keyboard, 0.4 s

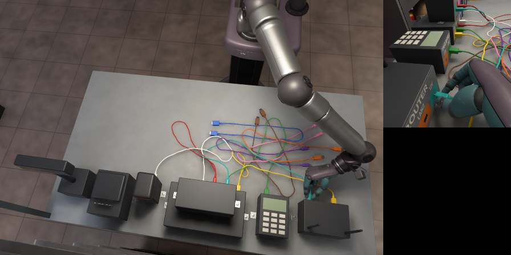R 363 1110 201, -20 73 -65, -97 -6 24, 0, tips 18 37 124, 16 57 125, 6 46 62, -10 43 56, -22 42 51. Base. Camera 1950, -6 91 40, 100 7 0

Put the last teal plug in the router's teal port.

> s2 thumb -3 2 -2
